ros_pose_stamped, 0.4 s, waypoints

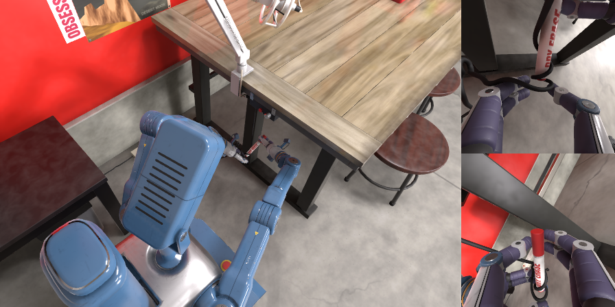R 739 194 365, 30 91 -28, 51 -40 -77, 14, tips 0 -16 145, 12 14 146, -12 14 146. L 632 214 286, 50 -46 -73, -29 -89 36, 26, tips 0 22 146, 12 -21 147, -12 -21 146. Camera -26 -311 1491, 43 40 -81, 71 -70 3
right_pose: {position: {x: 0.7389, y: 0.1940, z: 0.3650}, orientation: {x: -0.788, y: -0.132, z: -0.280, w: 0.533}}
right_gripper: {position: 0.0135}
right_thumb: {thumb_x: 0.0000, thumb_y: -0.0162, thumb_z: 0.1446}
right_index: {index_x: 0.0115, index_y: 0.0144, index_z: 0.1458}
right_middle: {middle_x: -0.0115, middle_y: 0.0144, middle_z: 0.1465}
left_pose: {position: {x: 0.6323, y: 0.2139, z: 0.2855}, orientation: {x: 0.927, y: -0.086, z: 0.292, w: 0.220}}
left_gripper: {position: 0.0261}
left_thumb: {thumb_x: 0.0000, thumb_y: 0.0224, thumb_z: 0.1456}
left_index: {index_x: 0.0115, index_y: -0.0208, index_z: 0.1468}
left_middle: {middle_x: -0.0115, middle_y: -0.0209, middle_z: 0.1465}

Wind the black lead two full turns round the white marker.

right_pose: {position: {x: 0.7369, y: 0.1954, z: 0.3627}, orientation: {x: -0.785, y: -0.137, z: -0.276, w: 0.537}}
right_gripper: {position: 0.0001}
right_thumb: {thumb_x: 0.0000, thumb_y: -0.0071, thumb_z: 0.1413}
right_index: {index_x: 0.0115, index_y: 0.0084, index_z: 0.1438}
right_middle: {middle_x: -0.0115, middle_y: 0.0073, middle_z: 0.1441}
left_pose: {position: {x: 0.6327, y: 0.2138, z: 0.2853}, orientation: {x: 0.927, y: -0.086, z: 0.292, w: 0.220}}
left_gripper: {position: 0.0254}
left_thumb: {thumb_x: 0.0000, thumb_y: 0.0216, thumb_z: 0.1456}
left_index: {index_x: 0.0115, index_y: -0.0211, index_z: 0.1461}
left_middle: {middle_x: -0.0115, middle_y: -0.0207, middle_z: 0.1465}
